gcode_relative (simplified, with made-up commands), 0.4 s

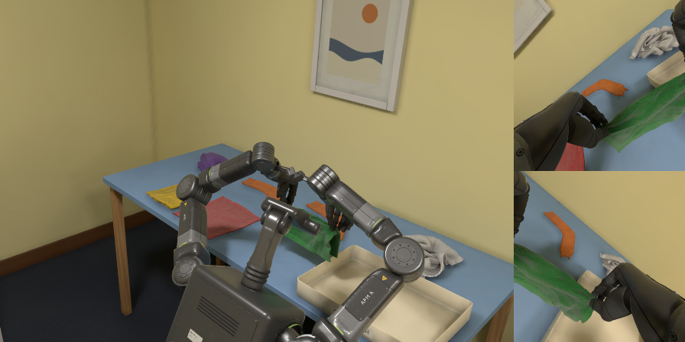R 530 6 976, 3 0 -100, 100 0 3, 0, tips 17 33 124, 22 49 125, 5 47 125, -12 47 122, -27 49 110. L 531 209 976, 3 0 -100, -100 0 -3, 1, tips 17 -35 125, 23 -52 126, 6 -50 126, -12 -47 122, -28 -49 109. Base. Camera -591 -733 1721, 66 64 -40, 71 -71 3

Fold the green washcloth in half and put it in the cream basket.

T1 G91 G1 X10.4 Y-51.7 Z7.3 A-0.1 B-2.4 C0.0 S0.0
T2 G91 G1 X11.2 Y-51.0 Z6.9 A0.1 B-2.7 C-0.1 S0.0
